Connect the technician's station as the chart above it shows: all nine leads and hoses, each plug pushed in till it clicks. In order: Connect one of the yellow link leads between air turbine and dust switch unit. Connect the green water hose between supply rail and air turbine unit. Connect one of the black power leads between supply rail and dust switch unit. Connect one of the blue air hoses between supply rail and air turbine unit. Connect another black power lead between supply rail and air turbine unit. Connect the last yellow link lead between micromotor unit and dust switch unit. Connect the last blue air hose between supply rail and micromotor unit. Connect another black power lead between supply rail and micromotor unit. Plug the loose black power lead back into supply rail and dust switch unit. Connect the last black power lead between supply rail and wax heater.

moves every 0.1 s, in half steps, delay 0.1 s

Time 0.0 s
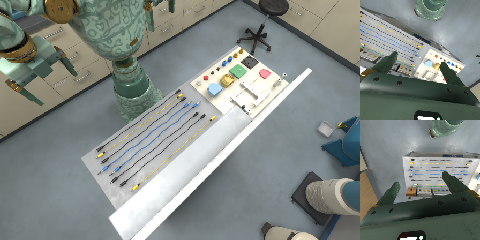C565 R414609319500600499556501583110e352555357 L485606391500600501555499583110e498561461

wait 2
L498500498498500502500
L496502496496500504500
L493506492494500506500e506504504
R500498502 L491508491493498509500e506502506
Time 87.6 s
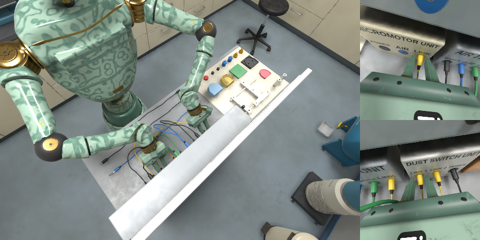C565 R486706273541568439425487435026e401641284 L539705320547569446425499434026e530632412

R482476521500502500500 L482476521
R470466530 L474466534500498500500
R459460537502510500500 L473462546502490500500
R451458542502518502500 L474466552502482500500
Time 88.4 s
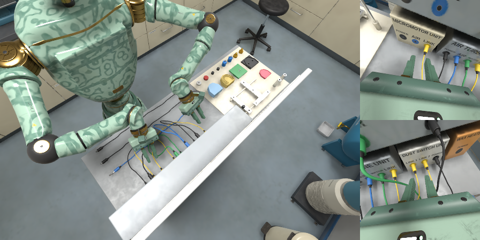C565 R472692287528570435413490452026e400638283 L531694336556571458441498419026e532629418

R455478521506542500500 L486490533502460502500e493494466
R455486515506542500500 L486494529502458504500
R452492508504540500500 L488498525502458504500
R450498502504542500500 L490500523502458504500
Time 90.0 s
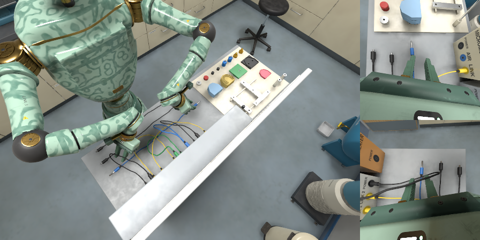C565 R438698286463580453421499561026e400627281 L521699357552580531552499414026e526624396

R500546498502530496500 L489542517498470502500
R502532500502520496500 L493528511498480502500
R502516500500510496500 L494514506500490502500
L498506502500496500500
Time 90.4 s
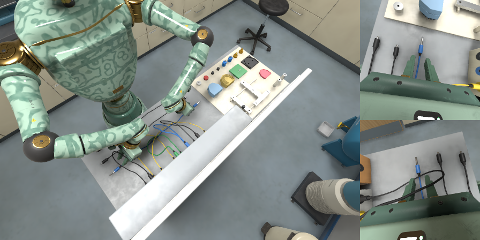C565 R438707285456581461433500575026e401632282 L519707360544581539567500426026e525628395

hold
hold
R496500498500500502500 L502500504
R485506485493500509500 L515504513506500494500
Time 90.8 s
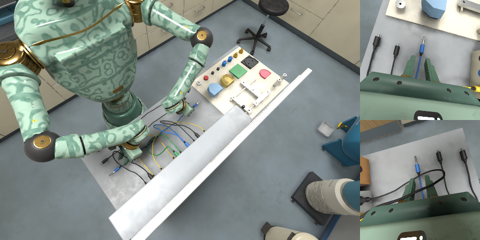C565 R438707285457581461434501575026e401632282 L519707360543581539568500426026e525628395

R472514470485500517500 L528512524513498485500
R469520466481498519500 L534518528517498483500
R472522468483498517500 L532522526515500485500
R480520479 L521522518507500491500
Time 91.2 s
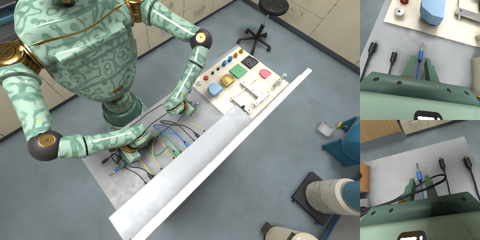C565 R433710279448572454434500575026e404634284 L525710364550573547568500427026e523631393

R487520491 L509520511502500496500
R494514498 L502512504
hold
hold
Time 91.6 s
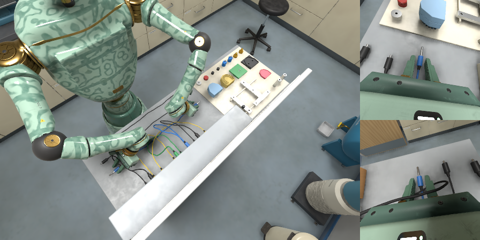C565 R430714277447569452434501575026e403636284 L527714366552571548568499427026e523633393

R500498500500500500475 L500498502500500500475
hold
hold
hold
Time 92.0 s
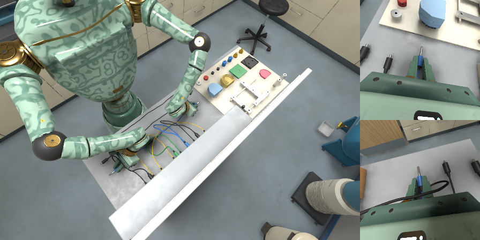C565 R431714277447569452434501575013e403636284 L527714366552571548568500427013e523633393

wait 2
R498492506 L494492500
R495482510 L488482505
R490466521 L479466512
R482452531 L471450520500502500500
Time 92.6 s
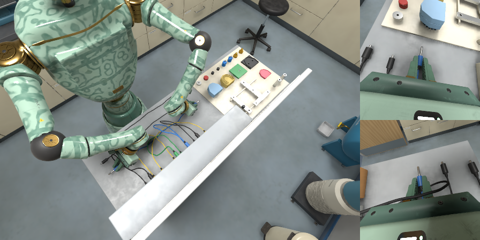C565 R430710279447570452433501574013e403633283 L525710367552571548568499427013e523630393

R471436542500498502500e497442490 L462434533500504500500
R458428549500498502500e495434490 L455426545500504500500
R446432558498498502500e493432492 L446430558502506500500
R441444565498496502500 L439442567502506500500e498446504
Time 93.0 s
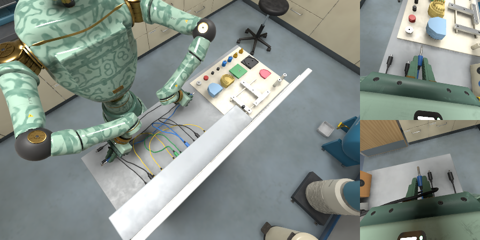C565 R423697289449569449431502573013e402620281 L516696376554571545565499424013e525616396

R437458575500494502500 L443458564502508498500e496460498
R445466574498488498500 L452472556500512498500e496474496
R490474555496482496500 L482486525498518496500e498488498
R537480535494474494500 L514496495496526496500e505500510
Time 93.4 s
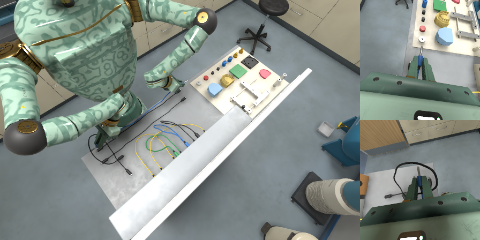C565 R415689303455569443424504565013e406612284 L508690386561570538556496417013e525610396

R570482525491468491500 L532502476496532496500e512512521
R582480522491464487500 L536504469492534497500
R588482522493462484500 L536506465490536495500
R592484519493462484500 L535508461490536495500
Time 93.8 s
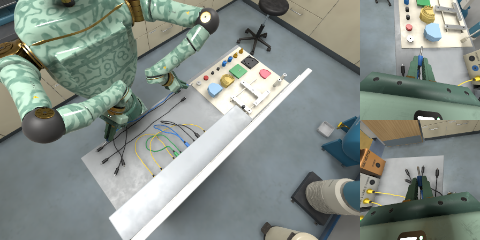C565 R430686307475568431412514546013e416609291 L514691380568570521537491407013e528614401

R594484519495462486500e526510522 L535508459490536497500
R598484523495462484500e524518520 L535508459490538499500
R600484527497462484500e517528513 L533506461490538499500
R600484527497462484500e513532509 L531504462490538497500
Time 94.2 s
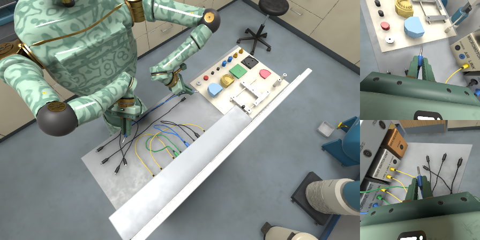C565 R451683311500567425405524521013e421612296 L522693372572570498512485402013e532621413

R602484525499462484500e511526509 L527500460490536499500
R604486526499462482500 L525498458490538499500
R609484530501462482500 L525496458488540501500
R611484530501460484500 L523496458488540501500
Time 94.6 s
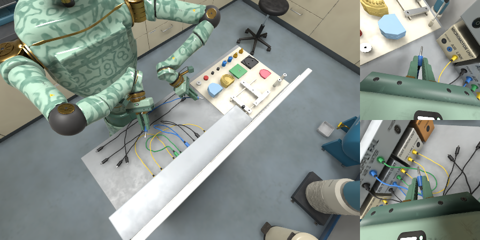C565 R473679316527564428406534495013e423620298 L527693363569568474485478404013e534623425

R609484530503460484500 L521498458490538503500e502500558
R611486532503460484500e498564506 L521502458490538503500e498508560
R613486534505462484500 L521506458490540505500e496508554
R613488534505462484500 L519512458490540505500e497500542
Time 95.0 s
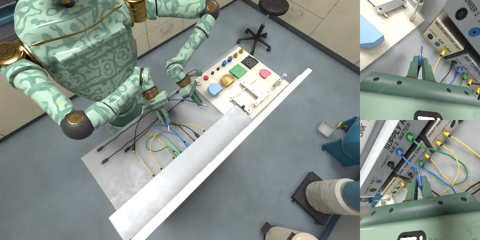C565 R496677322551562440414543472013e424631300 L532693354557567452461471413013e534624435

R613488536507460483500 L517520455490540505500
R613490536509460483500 L517528453490540505500
R611490536509460485500 L517534453490538507500
R607492532509464487500 L519538454492534507500
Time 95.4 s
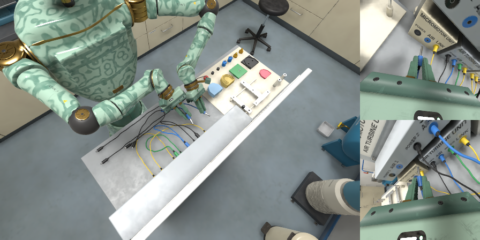C565 R520675329570558459429553454013e428631305 L536699344540565435440465428013e533625438

R585498516507472489500 L521534456494526504500
R564502499506482494500 L521528460496518502500
R537506489502490496500 L518516471
R517504489 L511508483
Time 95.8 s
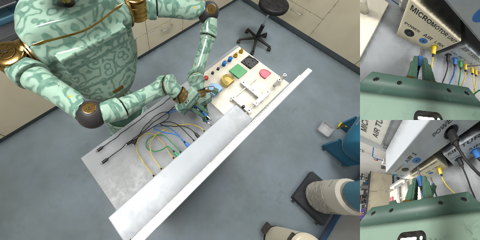C565 R534675330578556471439558446013e431631309 L540705337529563428432462438013e534627433

R506504494 L506500494
R500500496
L500498500
L500500500
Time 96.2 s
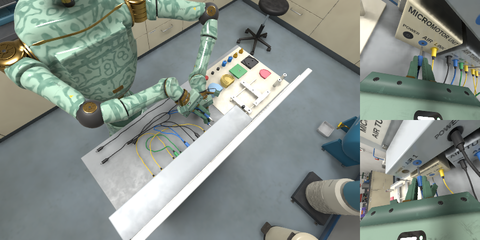C565 R535676329578556472439558446013e431632309 L541705336529563428431462438013e534627432

hold
hold
hold
hold
hold
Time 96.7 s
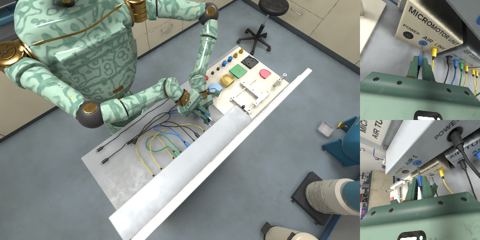C565 R535676329578556472439558446013e431632309 L541705336529563428431462438013e534627432

hold
hold
R506500496504498502500 L504498496502504502500
R511500489506496502500 L509498491504506502500
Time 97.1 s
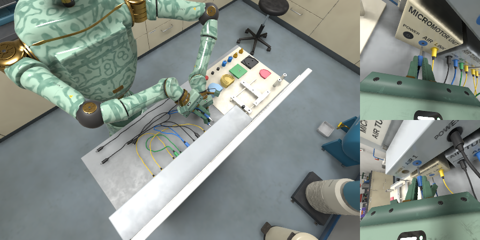C565 R535676329578556473439558446013e431632309 L541705335528564428431462439013e534627432

R517498485 L513496485
R515498483 L513498483
R509496489 L509498489
hold
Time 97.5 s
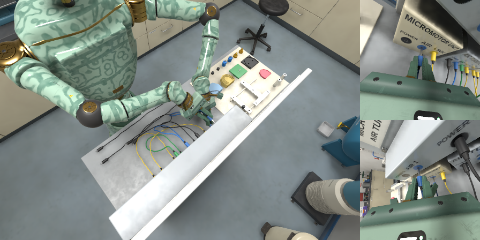C565 R538676326578557475440559447013e431631310 L544705332527565429430462439013e534625429

hold
hold
hold
hold
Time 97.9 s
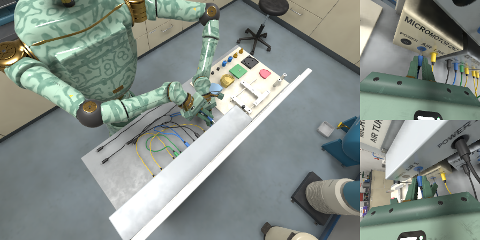C565 R538676326578557475440559447013e431631310 L544705332527565429430462439013e534625429

R509498489 L509498489
R520498476 L520500476
R528498470 L528498468500500500500
R532500466 L530500466
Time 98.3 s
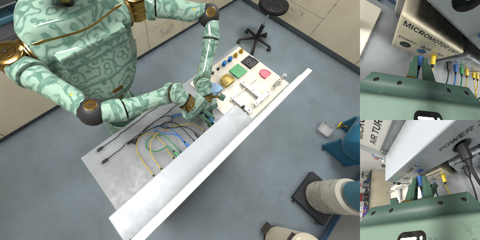C565 R540676324578558476439559447013e432631311 L546705330526566429430462439013e533624425

R526498470 L528498470
L522498476
R513500485 L504500494
R500498500 L496498504
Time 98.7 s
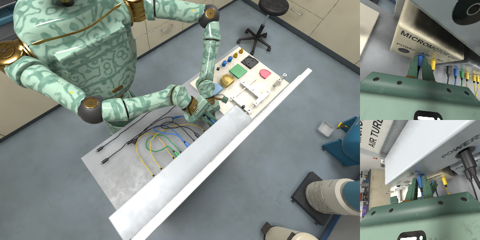C565 R542676322578558476439559447013e433631312 L548705328526566429430462439013e533624423

R494498504 L494498504
R494498504 L494498504
hold
hold
hold
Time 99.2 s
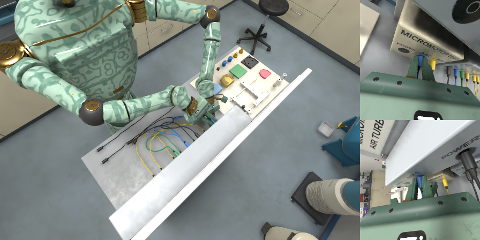C565 R542676321578557475440559447013e432631311 L548705328527565429430462439013e534625424

hold
L498498502500500500500
hold
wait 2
R496498504500500500510 L496498502500500500513
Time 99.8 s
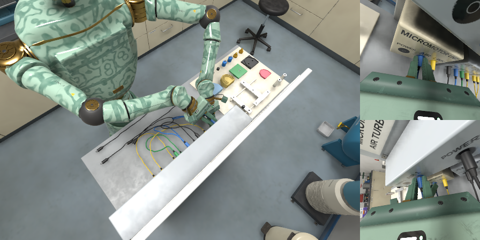C565 R542676321578557475440559447013e432631311 L548705328527565429430462439013e534625425

R498498504500500500507
R498498504
R496500504
R494500506500502498500 L500498500
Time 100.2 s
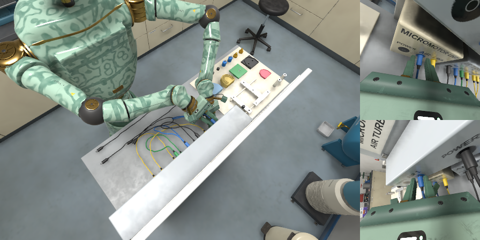C565 R542676322578557475440559446020e432631312 L547705328527565429430462439026e533625425

R492498507498504498500
hold
R496498502
hold
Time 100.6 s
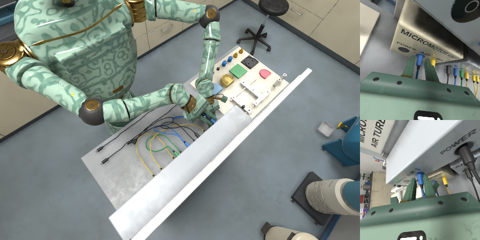C565 R541676323578556473439559447020e432632312 L547705328527565429430462439026e534625425

R498500500500500500480
hold
hold
hold
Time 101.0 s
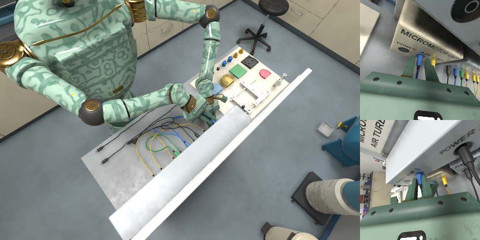C565 R541676323578556473439559447013e432632311 L547705328527565429430462439026e534625425

hold
hold
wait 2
R502498498
R506498494
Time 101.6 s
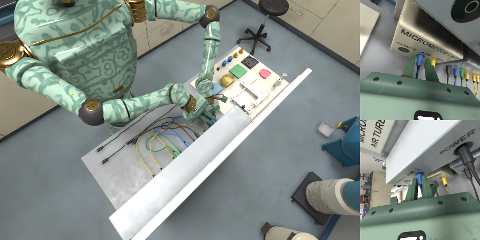C565 R541676323578556473439559447013e432632311 L547704328527565429430462439026e534625425

R511498489
R517500483
R517498481
R513498485
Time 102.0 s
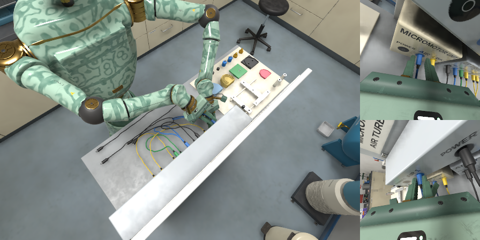C565 R541676322578557474439559447013e433631312 L547704328527565429430462439026e533625425

R507498491
R500498500
R494498504
R494498506
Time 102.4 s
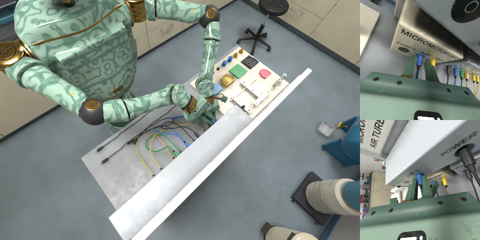C565 R541676322578556473439559447013e432632311 L548705328527565429430462439026e534625425

hold
hold
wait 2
L496498502
hold
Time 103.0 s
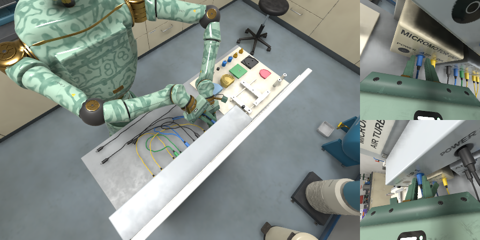C565 R541676322578556472439559447013e432632312 L548705328527565429430462439026e534625425

hold
hold
R498498502500500500500
hold
hold
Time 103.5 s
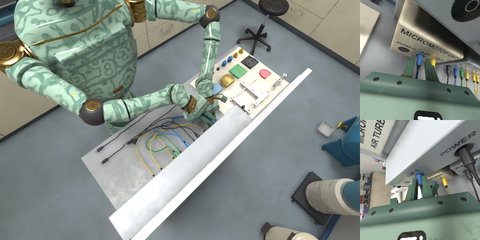C565 R541676322578556472439559447013e432632312 L547705328527565429430462439026e533625425

hold
R500498500
hold
hold
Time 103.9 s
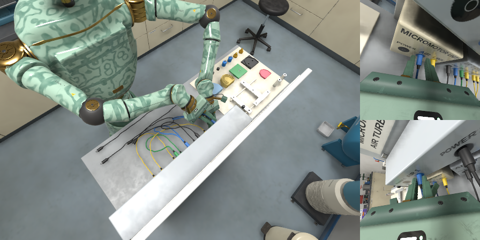C565 R541676322578556473439559447013e432632312 L547704328527565429430462439026e533625425

hold
R500498500500500500512
hold
hold
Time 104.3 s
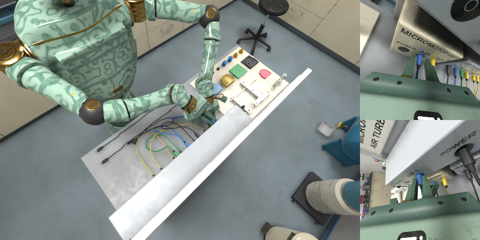C565 R541676322578556472439559447013e432632312 L547705328527565429430462439026e534625425

hold
hold
hold
R496498502 L498498502
R488494505 L495492508
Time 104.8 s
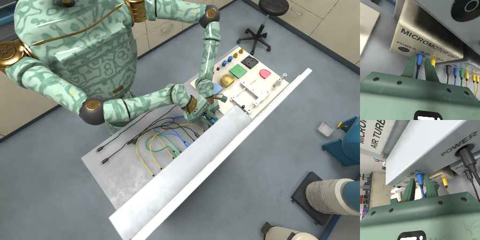C565 R541676322578556472439559447025e432632312 L547705328527565429430462439026e534625425

R477486510 L491484519
R461476515 L484472533
R445472516500504502500 L477464548502496500500e500482556
R426478509498512504500 L474462554504488500500e499490562
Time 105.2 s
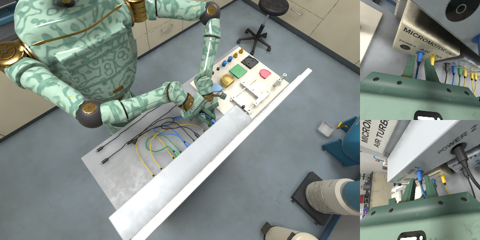C565 R536672325578556472439559447025e429630306 L545701333527565429430462439026e534622432

R412490499497522508500 L472464558506478498500e496502558
R400504483495530512500 L474468556508470497500
R396512472495534514500 L476470550508464497500
R391518468497538516500e480500477 L475476546510462497500
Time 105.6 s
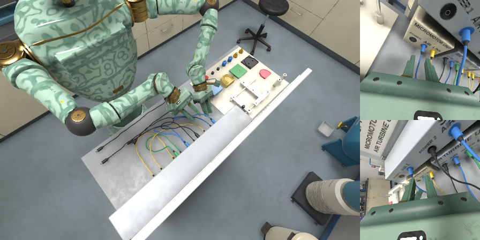C565 R517671324569559459428554457025e424630299 L540693345539567437441465427026e533622441

R391520466497540518500 L473484544510460497500
R391522464497540518500 L473490540510460499500
R393526466499538518500 L472494534510460499500
R395528462501540518500 L472498530512460501500
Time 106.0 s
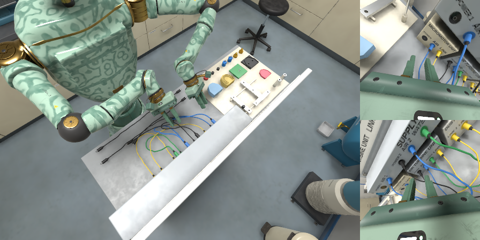C565 R495675317549566443414545477025e420630295 L535691354555571455464471411026e534622436

R395526462501540518500 L470500526512460501500
R397526464501540518500 L468502524510460501500
R399528463503540518500 L468502522510460501500e497496428
R401530463505540518500 L468502522510460503500e493488426
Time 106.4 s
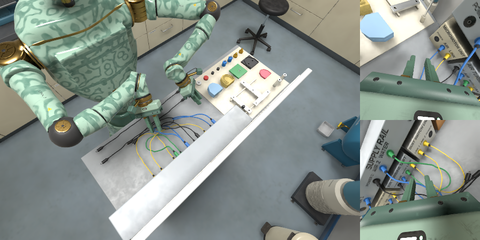C565 R473681310525571434406535502025e416626291 L528691360563574477491478403026e534622424

R401530465507540518500 L465502521510460503500
R405530467507538518500 L463504519510462503500
R407532469509538515500 L463506519508462505500
R410536471509540515500 L461512517509460507500
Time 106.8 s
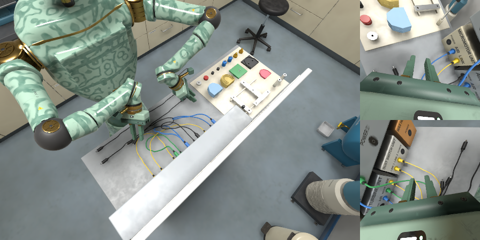C565 R454687303499576434407524529025e410621287 L521692364564577500518485403026e531619410

R414540474511540515500 L459520515509460507500
R420544476511538513500 L455530513509462507500
R422548478513538513500e456528475 L455536513509462507500
R426550479513538511500e452536475 L453540510507462508500
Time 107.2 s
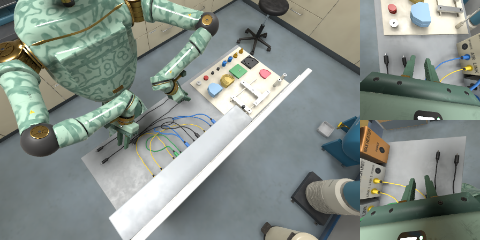C565 R437696298475579444417512554025e403624282 L513697367557579522545492411026e527619398

R431548483513536511500e452534479 L455544509505464510500
R445540486511528509500 L462540507505472508500
R461528491508520505500 L472530504502480506500
R480516495504510502500 L484516503
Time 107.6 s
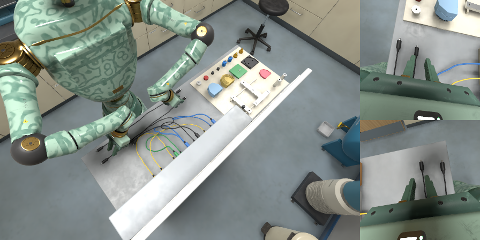C565 R424705295458581459431501572025e394629278 L505705369546581537565498424026e523624391

L494504500500496502500
hold
hold
hold
